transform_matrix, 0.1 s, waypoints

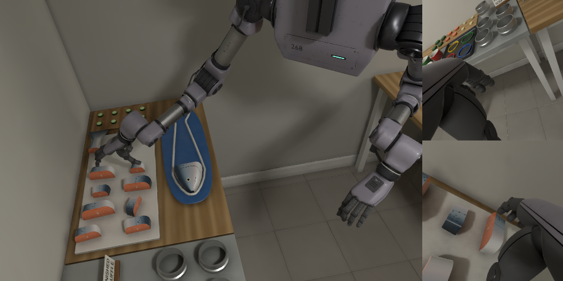R 461 -582 100, 0 0 -100, 52 -86 0, 96, tips 15 -34 109, 28 127 110, 5 128 110, -18 128 107, -44 120 88. L 219 235 149, 0 0 -100, -90 44 0, 96, tips 15 12 123, 26 -105 124, 5 -106 125, -16 -106 122, -40 -102 103. Base. Camera 937 286 1027, -56 -47 -68, -58 81 -8
right matrix: 0.856 0.517 -0.002 0.461 0.517 -0.856 0.000 -0.582 -0.002 -0.001 -1.000 0.100; gripper: 0.096; thumb: 0.015 -0.034 0.109; index: 0.028 0.127 0.110; middle: 0.005 0.128 0.110; ring: -0.018 0.128 0.107; little: -0.044 0.120 0.088
left matrix: -0.435 -0.900 0.001 0.219 -0.900 0.435 0.000 0.235 0.000 -0.001 -1.000 0.149; gripper: 0.096; thumb: 0.015 0.012 0.123; index: 0.026 -0.105 0.124; middle: 0.005 -0.106 0.125; ring: -0.016 -0.106 0.122; little: -0.040 -0.102 0.103
base: 0.000 0.000 0.000

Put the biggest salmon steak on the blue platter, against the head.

right matrix: 0.852 0.523 -0.003 0.461 0.523 -0.852 0.005 -0.583 0.000 -0.006 -1.000 0.100; ring: -0.019 0.128 0.107; little: -0.044 0.121 0.087
left matrix: -0.435 -0.900 0.001 0.219 -0.900 0.435 0.000 0.234 0.000 -0.001 -1.000 0.149
base: 0.017 -0.059 0.178
